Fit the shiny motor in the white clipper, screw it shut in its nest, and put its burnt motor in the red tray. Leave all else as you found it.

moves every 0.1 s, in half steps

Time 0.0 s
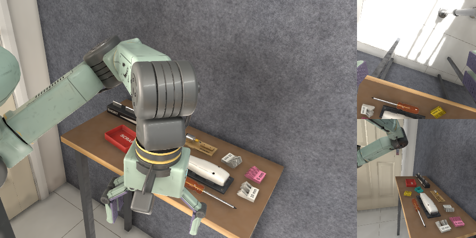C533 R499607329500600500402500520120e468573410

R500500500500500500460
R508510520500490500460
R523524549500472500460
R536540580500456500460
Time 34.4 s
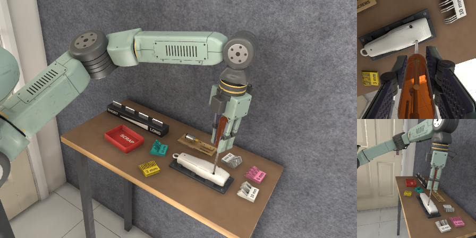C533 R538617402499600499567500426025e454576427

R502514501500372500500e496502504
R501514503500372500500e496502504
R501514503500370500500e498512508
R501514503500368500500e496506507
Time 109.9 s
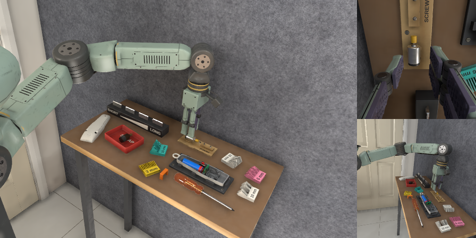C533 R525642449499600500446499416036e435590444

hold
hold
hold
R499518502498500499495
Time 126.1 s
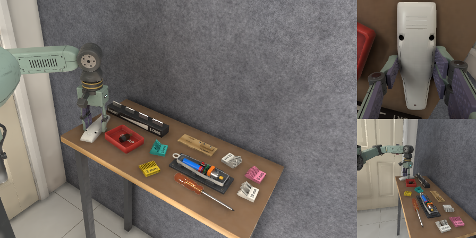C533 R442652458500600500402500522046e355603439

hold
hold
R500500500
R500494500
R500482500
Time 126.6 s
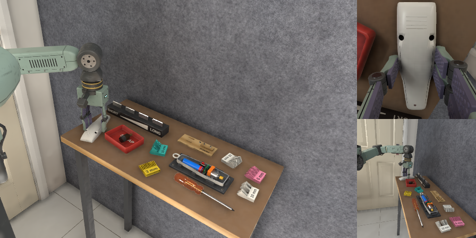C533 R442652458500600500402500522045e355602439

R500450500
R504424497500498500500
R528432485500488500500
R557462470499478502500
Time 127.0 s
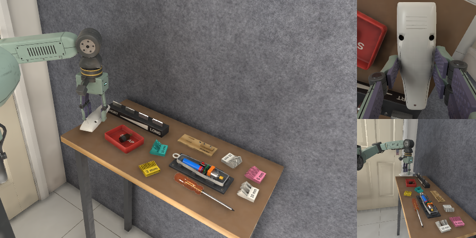C533 R444640456500600500402500519045e357596439

R584484457499470502500
R596496450500464500500
R600500447501462498500
R601500450499460497500
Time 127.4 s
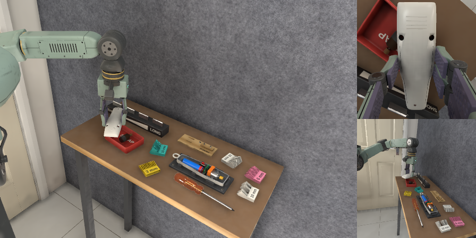C533 R463638447499600500400499494045e374588444

R601500450499460497500
R602500448498462499500e603486518
R603500446500462500500e607502517
R603500446501460498500e609498509
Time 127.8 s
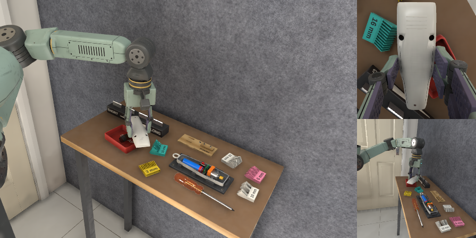C533 R484637436499600499406499467045e395585448

R602500448501460498500e606492499
R600498447501460498500e608508498
R600502447501462498500e606514492
R602502448501462498500
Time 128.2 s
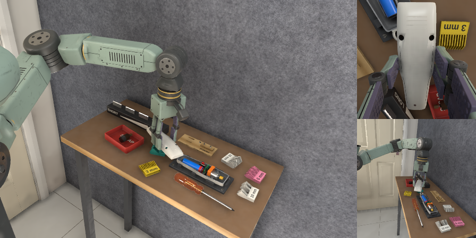C533 R505638425499600500419499442045e418585447

R603500446501460498500
R599500449501460498500
R589510455499466497500
R574518463499472497500
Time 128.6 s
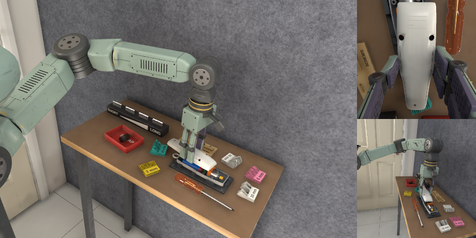C533 R525638414499600500437499422045e439584440

R550518476501480498500
R529512486500488500500
R512506495
hold
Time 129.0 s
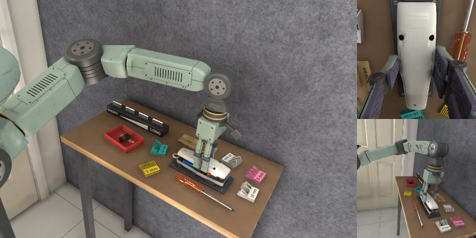C533 R533641411500600500445499416045e447585437

R500500500501500498500
hold
hold
R501508503
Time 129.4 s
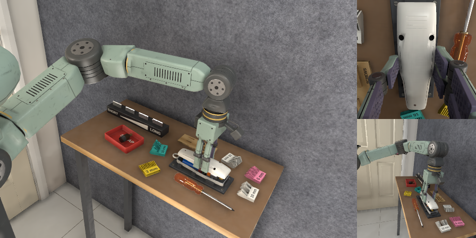C533 R533641410500600500445500416045e446585437

R501518503
R500522500
R500520500
R500516500
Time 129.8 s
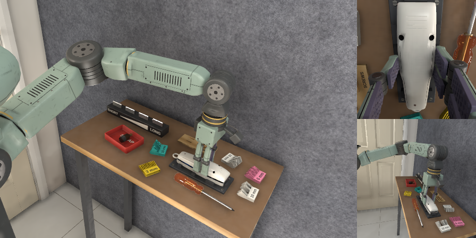C533 R533645411500600500445500416045e446587438

R499514502
R500514500
R500518500
R500520500
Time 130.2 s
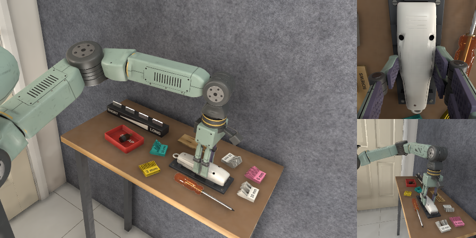C533 R533646411501600500445501416045e447587438

R500518500
R499510502
R499504502
R498502499
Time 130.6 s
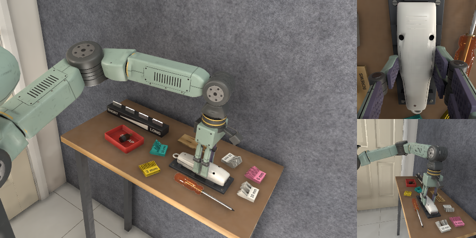C533 R533646411501600500445500416045e446587438

hold
hold
R500508500
R500514500
R500520500
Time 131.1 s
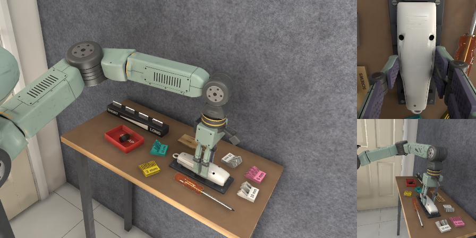C533 R533646411501600500445501416045e446587438

R500526500
R499526502499500502500
R499524502
R500512500
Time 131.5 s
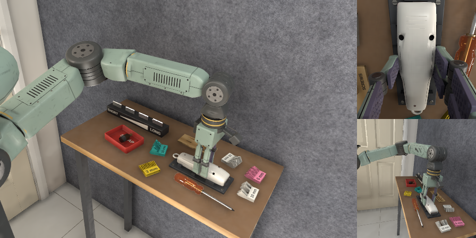C533 R533646411501600500445501416045e446588438

R500502500
R500500500
hold
hold
R500500500500500500510
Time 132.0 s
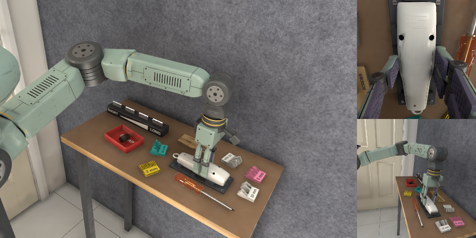C533 R533646411501600500445500416045e446588438

R500500500500500500507
hold
hold
R500486500
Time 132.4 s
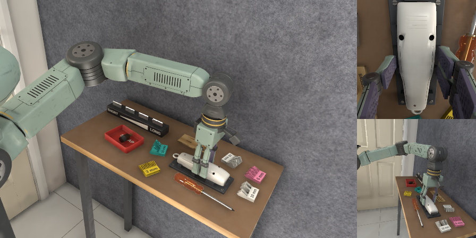C533 R533646411501600500445500416056e446587438

R500460500
R497452487
R494466468
R488482447
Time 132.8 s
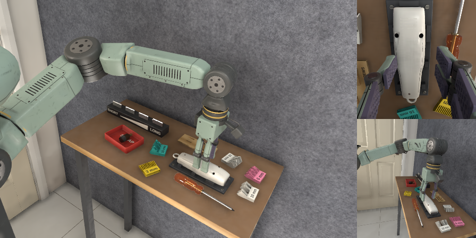C533 R532638407501600500445500416053e446584436

R486488433e514504494
R486488428499502502500e519514494
R487490436e517508493
R491490455e511498492
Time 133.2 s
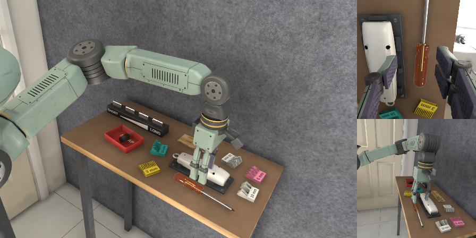C533 R529636393500600500445500417053e449585435

R495494478500500500500
hold
hold
hold
R498506499500506500480
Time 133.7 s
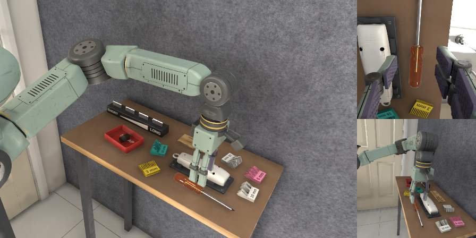C533 R529635392500600500445500417053e450584434

R497516501500512500500
R497534501
R500552500
R500564500
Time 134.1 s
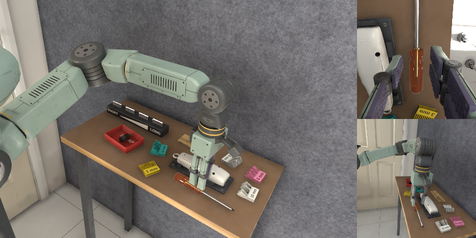C533 R529642392500600500440500420033e450587436

R500560500
R500544500
R500528500
R498512499
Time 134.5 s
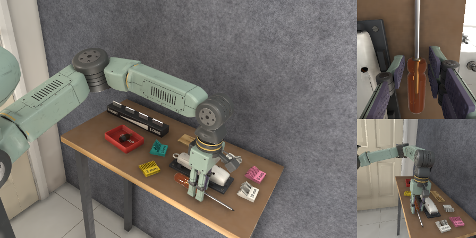C533 R529651392500600500440500420033e450592437

hold
hold
hold
R502500501500500500489
hold
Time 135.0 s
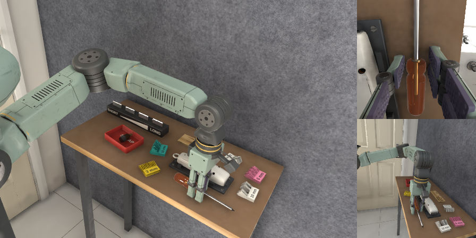C533 R528652392500600500440500420033e450592437

hold
hold
hold
hold
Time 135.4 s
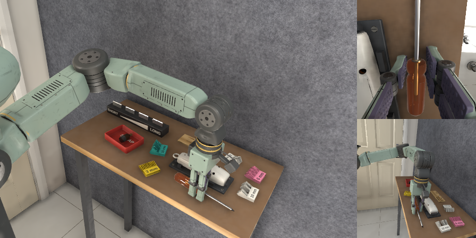C533 R529652392500600500440500420025e450592437

R500488500
R500468500
R496452498
R494446495
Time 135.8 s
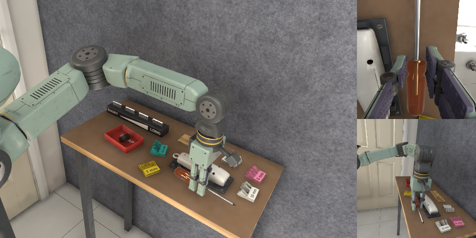C533 R528645392500600500440500420025e450589436

R480460481
R461484461500496500500
R444504446500494500500
R438508440500494500500
